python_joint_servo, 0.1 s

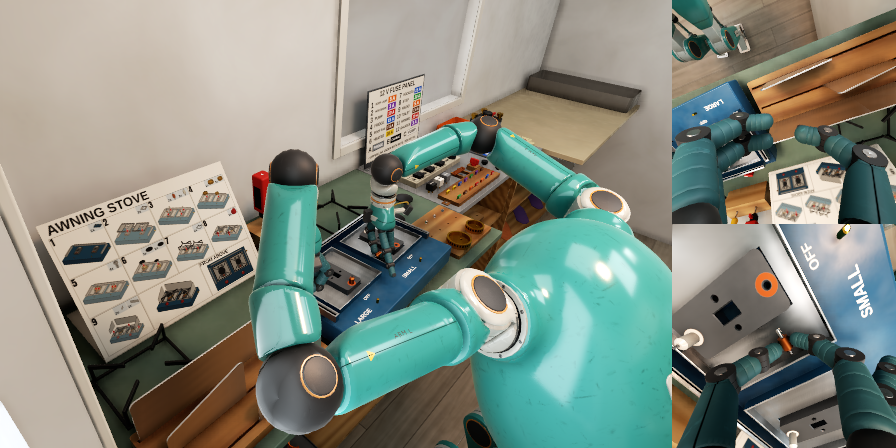R joints 131 37 -86 96 -76 82 103, 459 43 81, 0 0 -100, -95 30 -1, 53, tips 0 -11 143, 12 14 145, -12 104 128. L joints 144 120 -83 125 -62 110 115, 330 391 224, 0 0 -100, 25 97 0, 20, tips 0 19 129, 12 -18 131, -12 -18 131. Torso joints 346. Base. Camera -137 725 752, 62 -56 -55, -64 -76 5
right.servo_j([2.291, 0.646, -1.496, 1.678, -1.334, 1.436, 1.802])
right.gripper.move(0.053)
right.move_thumb(0.000, -0.011, 0.143)
right.move_index(0.012, 0.014, 0.145)
right.move_middle(-0.012, 0.104, 0.128)
left.servo_j([2.515, 2.090, -1.451, 2.182, -1.082, 1.913, 2.010])
left.gripper.move(0.020)
left.move_thumb(0.000, 0.019, 0.129)
left.move_index(0.012, -0.018, 0.131)
left.move_middle(-0.012, -0.018, 0.131)
torso.move(0.346)
base.move(0.000, 0.000, 0.000)

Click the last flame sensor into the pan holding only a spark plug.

right.servo_j([2.314, 0.651, -1.503, 1.675, -1.311, 1.435, 1.797])
right.move_middle(-0.012, 0.105, 0.127)
left.servo_j([2.511, 2.092, -1.456, 2.185, -1.085, 1.908, 2.009])
left.gripper.move(0.021)
left.move_index(0.012, -0.019, 0.131)
left.move_middle(-0.012, -0.019, 0.131)
torso.move(0.348)
